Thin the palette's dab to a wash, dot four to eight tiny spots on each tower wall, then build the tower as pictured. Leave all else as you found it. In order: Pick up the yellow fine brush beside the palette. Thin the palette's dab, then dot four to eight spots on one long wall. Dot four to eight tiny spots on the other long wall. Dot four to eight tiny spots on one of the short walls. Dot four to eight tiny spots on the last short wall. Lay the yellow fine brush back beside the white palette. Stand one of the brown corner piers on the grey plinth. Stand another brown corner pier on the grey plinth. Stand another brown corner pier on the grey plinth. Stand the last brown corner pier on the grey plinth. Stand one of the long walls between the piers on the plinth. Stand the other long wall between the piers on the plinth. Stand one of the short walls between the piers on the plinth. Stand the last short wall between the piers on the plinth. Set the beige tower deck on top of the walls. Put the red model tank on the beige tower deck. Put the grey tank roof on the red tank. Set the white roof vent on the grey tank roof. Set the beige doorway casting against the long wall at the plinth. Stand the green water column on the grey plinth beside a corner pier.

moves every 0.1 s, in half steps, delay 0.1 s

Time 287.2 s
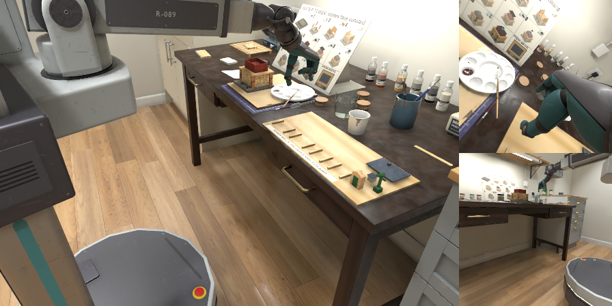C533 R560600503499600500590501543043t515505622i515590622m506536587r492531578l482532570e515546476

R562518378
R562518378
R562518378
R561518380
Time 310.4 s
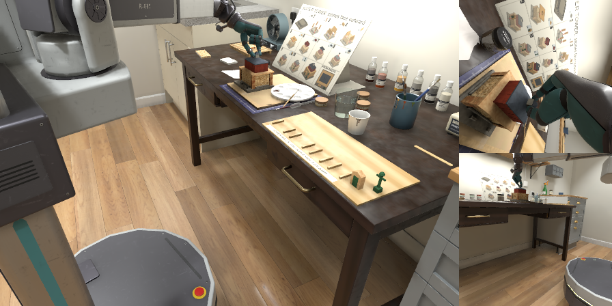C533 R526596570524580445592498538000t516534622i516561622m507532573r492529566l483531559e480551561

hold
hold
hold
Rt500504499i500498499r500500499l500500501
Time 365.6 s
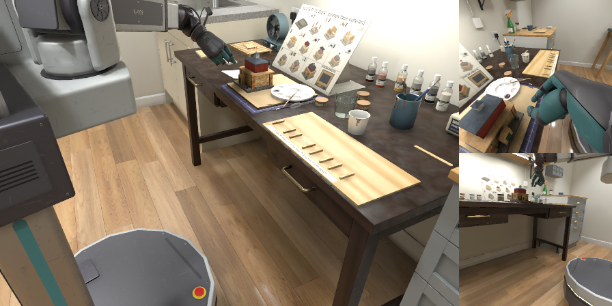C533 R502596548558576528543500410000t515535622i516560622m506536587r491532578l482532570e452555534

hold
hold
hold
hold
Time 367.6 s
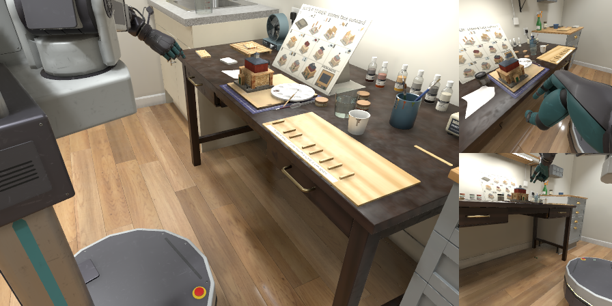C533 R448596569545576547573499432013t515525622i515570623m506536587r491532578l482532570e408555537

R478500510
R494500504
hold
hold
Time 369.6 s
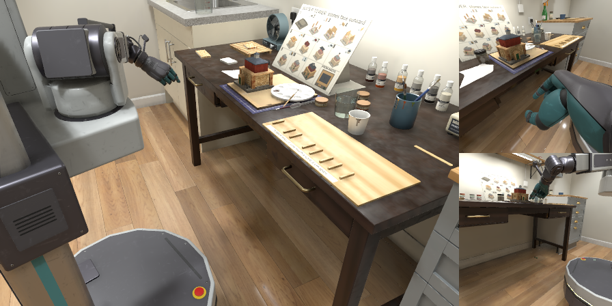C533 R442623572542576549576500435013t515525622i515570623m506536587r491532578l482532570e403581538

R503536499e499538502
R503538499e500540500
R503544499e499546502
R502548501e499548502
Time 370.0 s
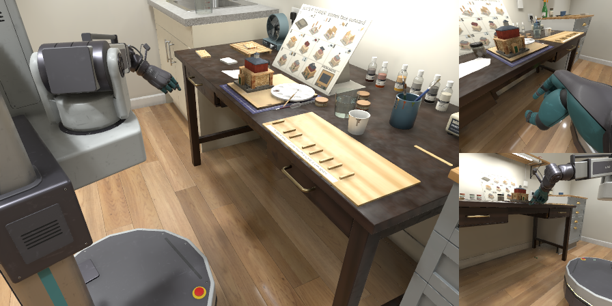C533 R442631571542576549576500435013t515525622i515570623m506536587r491532578l482532570e403590538

R502544501e499544502
R502540501e499542502
R503542499e499544502
R503546499e499546502
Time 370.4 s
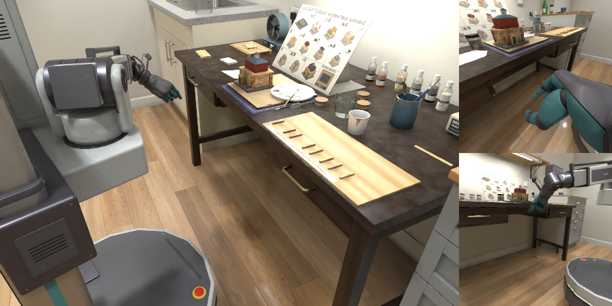C533 R442641572542576549576500435013t515525622i515570623m506536587r491532578l482532570e403599538

R503546499e499548502
R502544501e499546502
R502548501e499548502
R502544501e499544502
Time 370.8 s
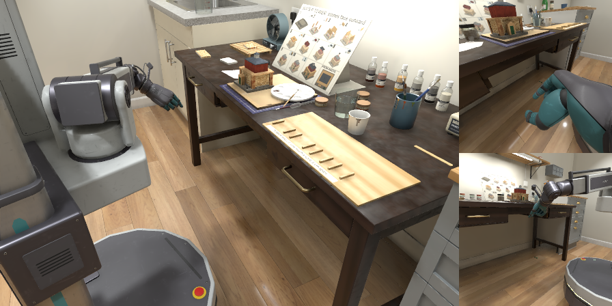C533 R442650572542576549576500435013t515525622i515570623m506536587r491532578l482532570e403609538

R503540499e497542501
R503540499e497542501
R503544499e497546501
R502548501e499548502
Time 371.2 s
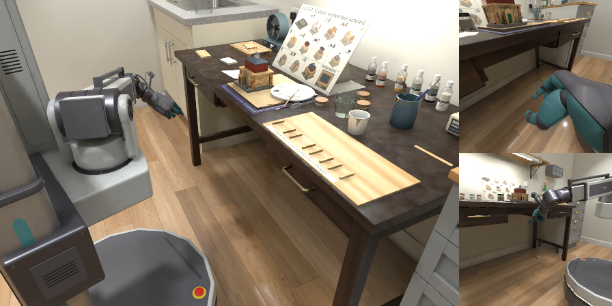C533 R442660572542576549576500435013t515525622i515570623m506536587r491532578l482532570e403618538

R500546500e497548501
R500546500e497546501
R503542499e499544502
R503538499e499540502
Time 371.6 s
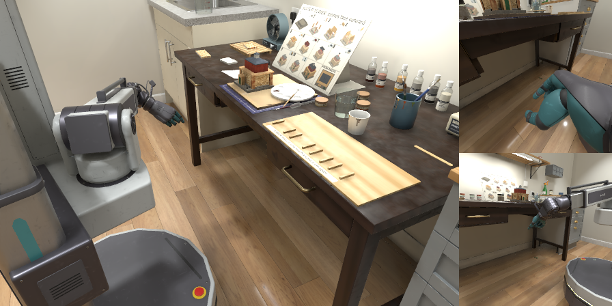C533 R442669572542576549576500435013t515525622i515570623m506536587r491532578l482532570e403628538

R502528501e500532500
R502520501e497522501
R502514501
hold
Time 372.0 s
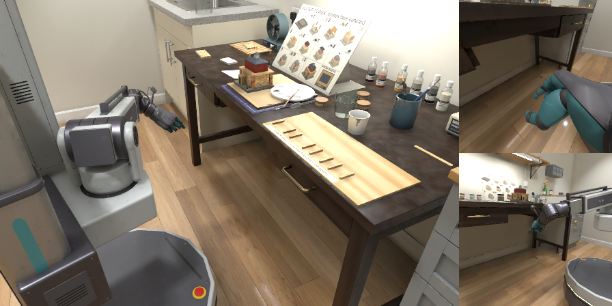C533 R442676572542576549576500435013t515525622i515570623m506536587r491532578l482532570e403634538

hold
hold
hold
hold
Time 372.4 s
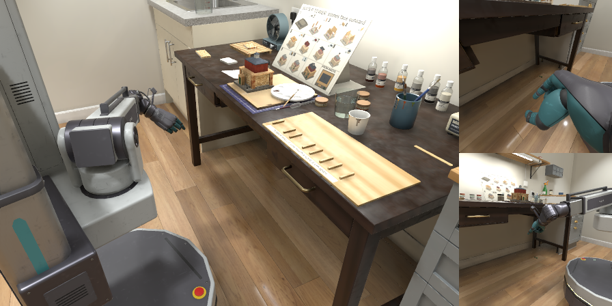C533 R442676572542576549576500435013t515525622i515570623m506536587r491532578l482532570e403635538

R503504499e498506499
R503512499
R502520501e499520502
R502526501e497528501
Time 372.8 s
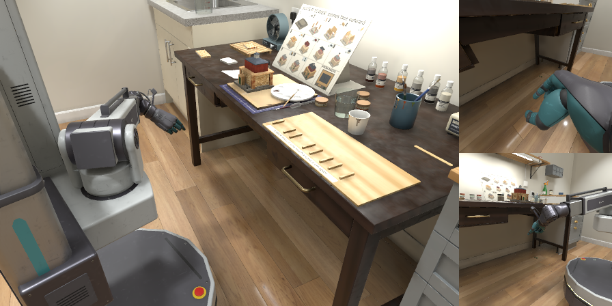C533 R442678572542576549576500435013t515525622i515570623m506536587r491532578l482532570e403636538

R500536500e499536502
R501542498e497542501
R503548499e499548502
R502554501e499554502
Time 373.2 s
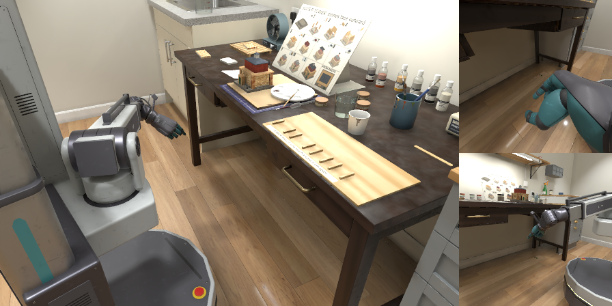C533 R442685572542576549576500435013t515525622i515570623m506536587r491532578l482532570e403643538

R502554501e499554502
R500550500e499550502
R503548499e499550502
R503548499e499550502
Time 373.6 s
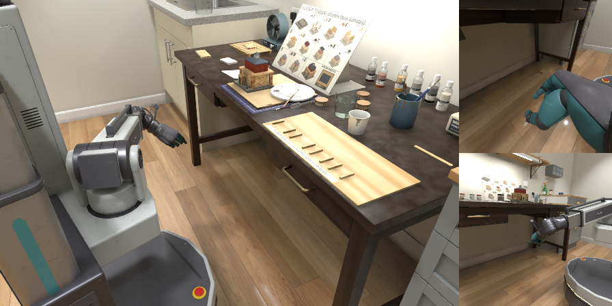C533 R442696572542576549576500435013t515525622i515570623m506536587r491532578l482532570e403655538

R502548501e499548502
R500546500e499548502
R500546500e497546501
R503544499e499544502
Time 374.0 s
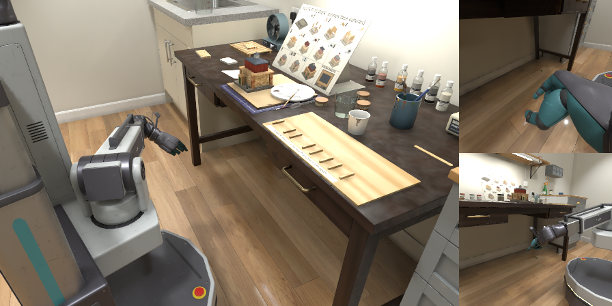C533 R442706572542576549576500435013t515525622i515570623m506536587r491532578l482532570e403665538

R502544501e499546502
R502546501e499546502
R500544500e497544501
R501544498e500544500
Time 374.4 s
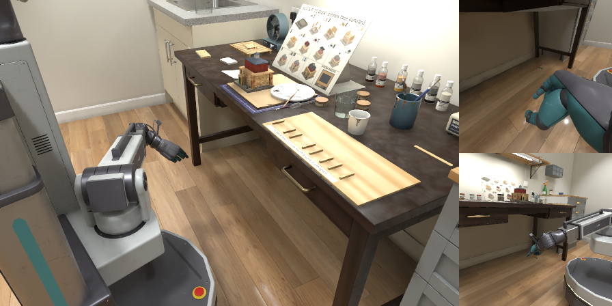C533 R442716572542576549576500435013t515525622i515570623m506536587r491532578l482532570e403674538

R501546498e499546502
R502546501e499548502
R502546501e499548502
R502546501e499548502
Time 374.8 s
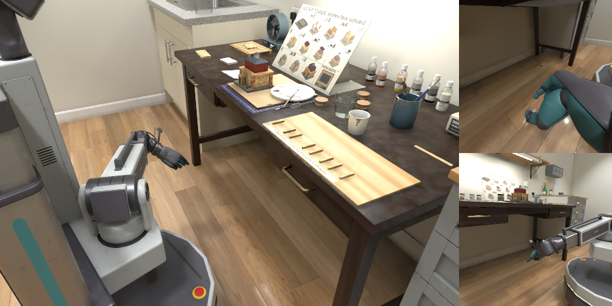C533 R442725572542576549576500435013t515525622i515570623m506536587r491532578l482532570e403684538

R500544500e499546502
R500546500e499548502
R501548498e499550502
R503548499e499548502
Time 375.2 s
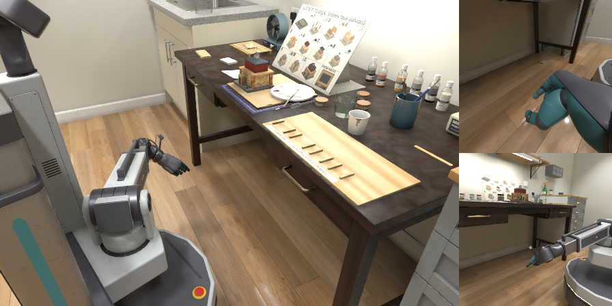C533 R442735572542576549576500435013t515525622i515570623m506536587r491532578l482532570e403694538

R502546501e499546502
R502546501e499546502
R500546500e499548502
R500546500e499548502
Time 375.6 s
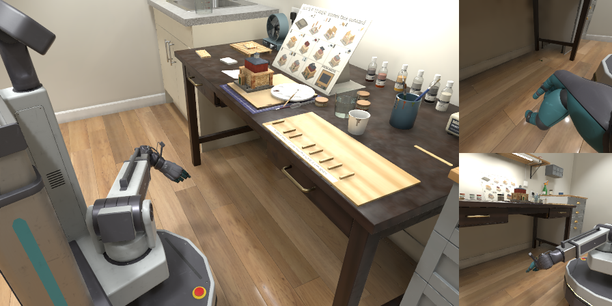C533 R442745572542576549576500435013t515525622i515570623m506536587r491532578l482532570e403703538

R500542500e499544502
R500538500e500540500
R502530501e497532501
R502522501
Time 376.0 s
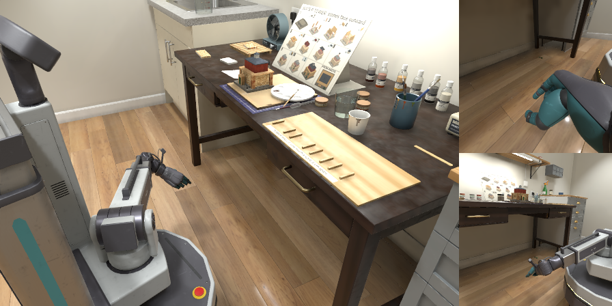C533 R442754572542576549576500435013t515525622i515570623m506536587r491532578l482532570e403713538

R501514498e500514500
hold
hold
hold
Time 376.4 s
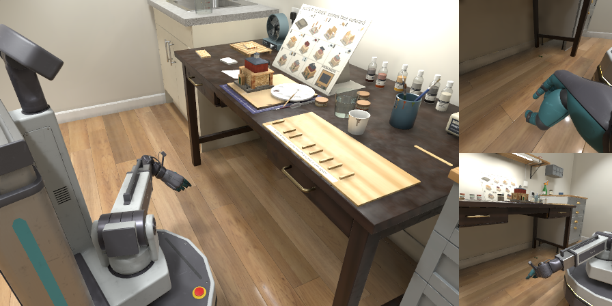C533 R442757571542576549576500435013t515525622i515570623m506536587r491532578l482532570e403716538

hold
hold
R502500501
hold
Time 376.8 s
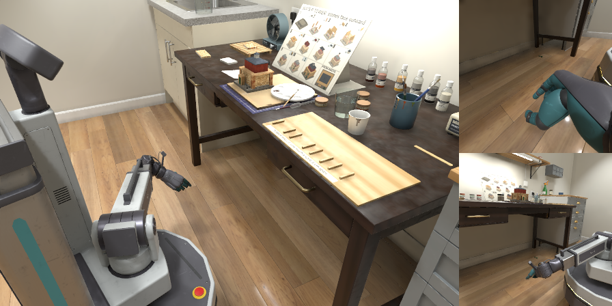C533 R442757571542576549576500435013t515525622i515570623m506536587r491532578l482532570e403716538

hold
hold
hold
hold
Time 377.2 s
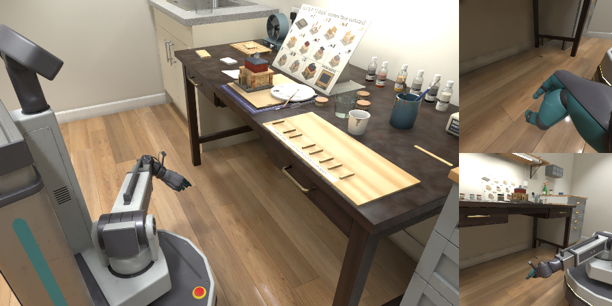C533 R442757572542576549576500435013t515525622i515570623m506536587r491532578l482532570e403716538

hold
hold
hold
hold
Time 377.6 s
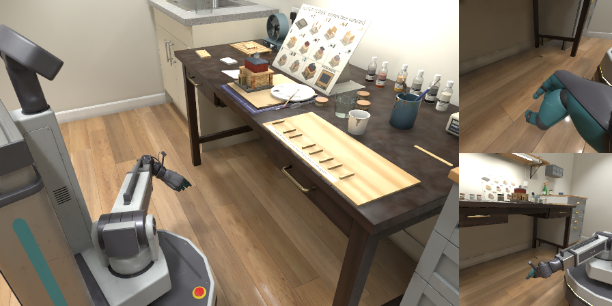C533 R442757572542576549576500435013t515525622i515570623m506536587r491532578l482532570e403716538

hold
hold
hold
hold
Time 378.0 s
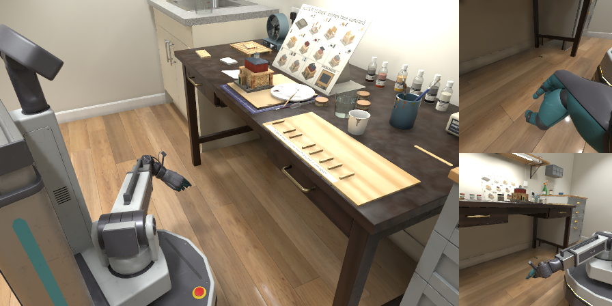C533 R442757572542576549576500435013t515525622i515570623m506536587r491532578l482532570e403716538

hold
hold
hold
hold
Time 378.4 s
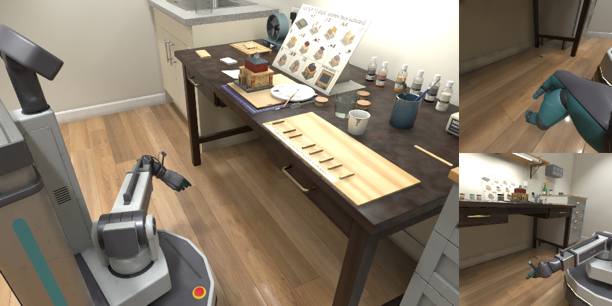C533 R442757572542576549576500435013t515525622i515570623m506536587r491532578l482532570e403716538

hold
hold
hold
hold
